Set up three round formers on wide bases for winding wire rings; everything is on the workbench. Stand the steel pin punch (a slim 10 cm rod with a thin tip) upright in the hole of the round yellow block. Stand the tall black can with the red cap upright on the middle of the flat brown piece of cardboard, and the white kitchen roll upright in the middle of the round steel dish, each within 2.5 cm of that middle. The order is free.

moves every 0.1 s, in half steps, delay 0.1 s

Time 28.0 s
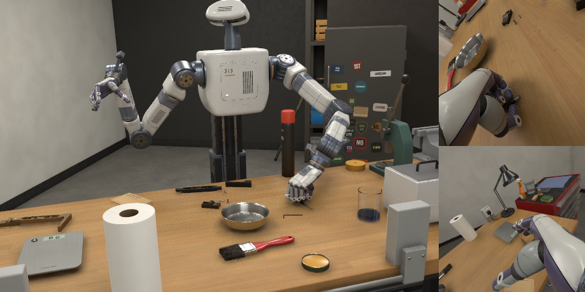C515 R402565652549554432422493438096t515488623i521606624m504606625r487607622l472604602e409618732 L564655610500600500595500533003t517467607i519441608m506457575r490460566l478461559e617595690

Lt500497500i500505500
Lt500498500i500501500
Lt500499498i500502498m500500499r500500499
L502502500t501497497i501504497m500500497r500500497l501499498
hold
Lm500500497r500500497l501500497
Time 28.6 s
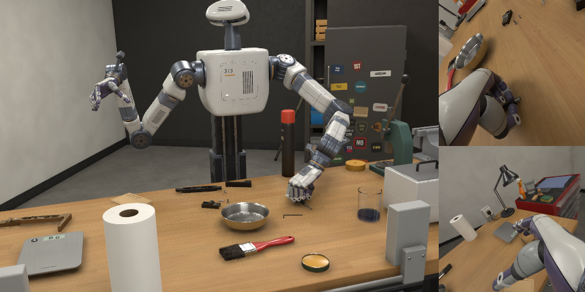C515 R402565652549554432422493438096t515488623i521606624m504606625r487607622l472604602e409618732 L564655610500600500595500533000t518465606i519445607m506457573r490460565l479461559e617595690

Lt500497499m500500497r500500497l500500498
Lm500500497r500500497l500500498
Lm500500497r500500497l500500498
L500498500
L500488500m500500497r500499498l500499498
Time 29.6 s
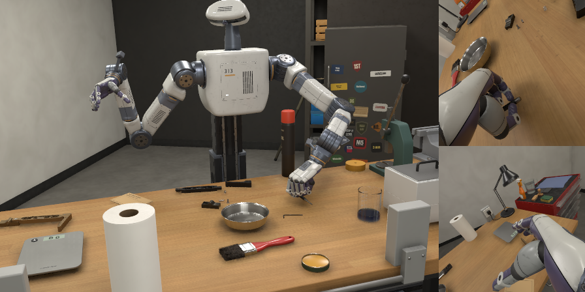C515 R402565652549554432422493438096t515488623i521606624m504606625r487607622l472604602e409618732 L564649610500600500595500533000t518465606i519445608m506456565r490459558l479459553e619593690

L513416511499490508500
L526426523498482516500
L536454534497474524500
L542482539497470528500e560512577
L542496541497470530500
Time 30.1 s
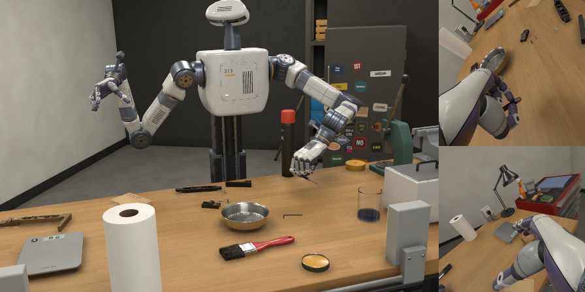C515 R402565652549554432422493438096t515488623i521606624m504606625r487607622l472604602e409618732 L568632614491600497590509542000t518465606i519446608m506455564r490458558l478459552e629589696

L542498539497470530500
L540498541497470530500
L542498541497468528500
L542498541497468528500
L542498541495470528500
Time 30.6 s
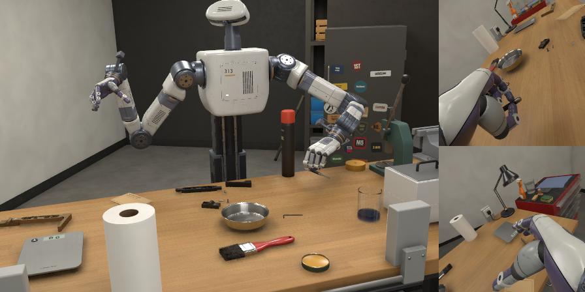C515 R402565652549554432422493438096t515488623i521606624m504606625r487607622l472604602e409618732 L577631623469594489571531563000t518465606i519446608m506455564r490458558l478459552e640593718

L542498541495470530500
L540500541495470530500i501504497r500499499
L540500541497470530500
L540500543497468528500
L540498543497468528500
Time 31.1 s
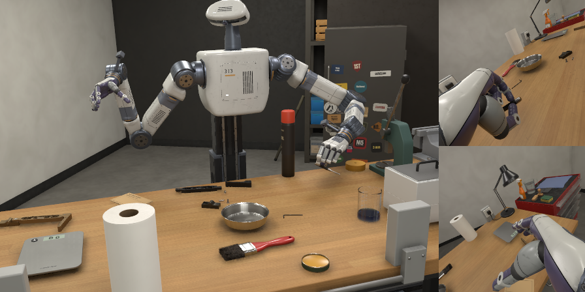C515 R402565652549554432422493438096t515488623i521606624m504606625r487607622l472604602e409618732 L587630633452584475543548577000t518465606i519446608m506455564r490458557l478459552e646594739

L540500543495470528500
L538500542495470530500
L538500542495470530500
L538500542497468530500
L538500540497470528500
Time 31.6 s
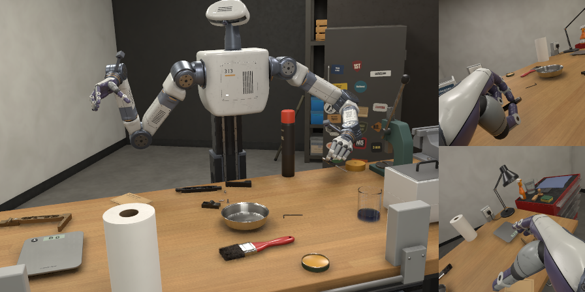C515 R402565652549554432422493438096t515488623i521606624m504606625r487607622l472604602e409618732 L596629642442569458509557582000t518465606i519446608m506455564r490458557l478459552e643597760

L536500542495470528500
L538500542495470528500
L538500542495468530500
L536500540497468528500
L536502542497468528500e409544560
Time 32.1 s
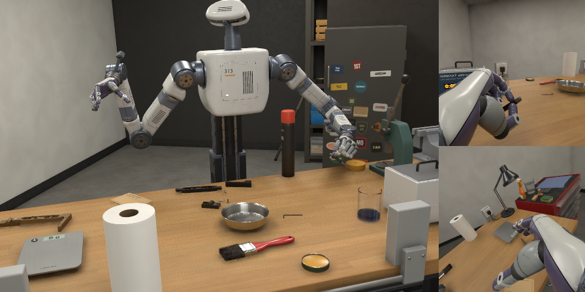C515 R402565652549554432422493438096t515488623i521606624m504606625r487607622l472604602e409618732 L605628652440553440474558577000t518465606i519446608m506455564r490458557l478459552e629607780

L536500542495470528500e406540554
L536500542495470530500e408534548
L534498540495470530500e417524541
L534500540497468528500e412524535
L536500540495468528500e412520529
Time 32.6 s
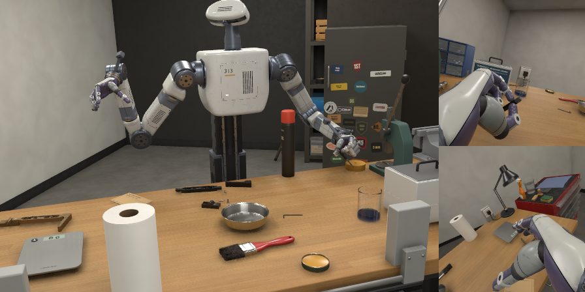C515 R402565652549554432422493438096t515488623i521606624m504606625r487607622l472604602e409618732 L614628662447537424442550564000t518465606i519446608m506455564r490458557l478459552e608615793

L534498540495470528500e419516525
L534498540495470528500e421512519
L534498542497468530500e422510517
L534498540495468530500e428506514
L532498540495470528500e438502513
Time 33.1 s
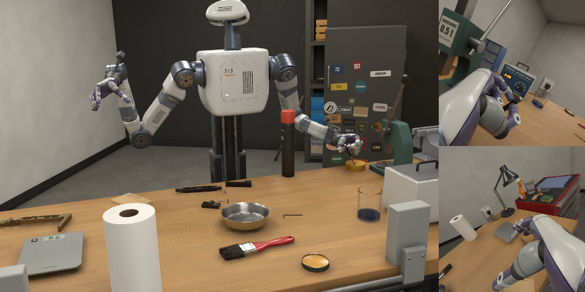C515 R402565652549554432422493438096t515488623i521606624m504606625r487607622l472604602e409618732 L622627670460525412420537546000t518465606i519446608m506455564r490458557l478459552e588619799

L532498538495470528500
L534498540497470528500
L534498540497468528500
L532498538495468528500
L528498535495472526500
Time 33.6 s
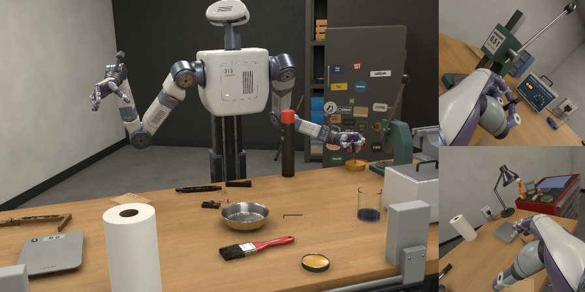C515 R402565652549554432422493438096t515488623i521606624m504606625r487607622l472604602e409618732 L632626681482513403403514520000t518465606i519446608m506455564r490458557l478459552e575618802

L521498526496480520500
L514498516499486512500
L507500507499492506500
hold
L500500500
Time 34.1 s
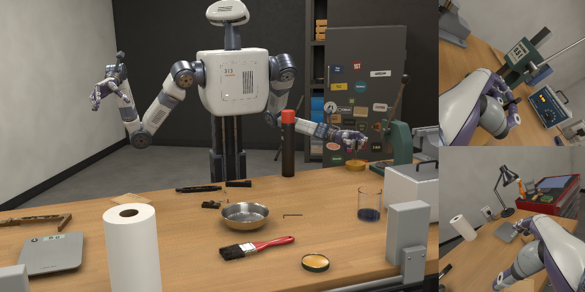C515 R402565652549554432422493438096t515488623i521606624m504606625r487607622l472604602e409618732 L638625686497509400400500503000t518465606i519446608m506455564r490458557l478459552e570617803

hold
hold
L500502500
L502506502
L502510504
L502512504
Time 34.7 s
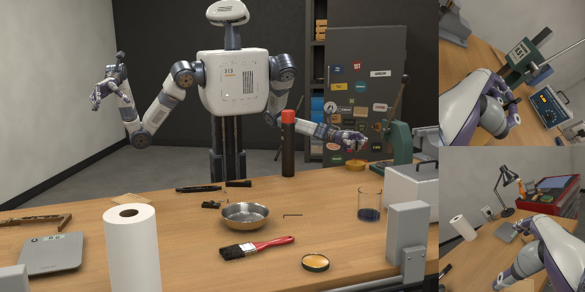C515 R402565652549554432422493438096t515488623i521606624m504606625r487607622l472604602e409618732 L638626687497509400400500503000t518465606i519446608m506455564r490458557l478459552e569617803

L502508502
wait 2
L500500500
L500502500
L500504500
L502506500
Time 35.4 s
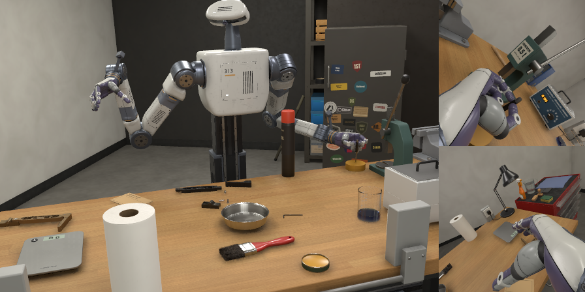C515 R402565652549554432422493438096t515488623i521606624m504606625r487607622l472604602e409618732 L638628687497509400400500503000t518465606i519446608m506455564r490458557l478459552e568618802

L502508500
L500510500
L500512500
L500510500
L500510500
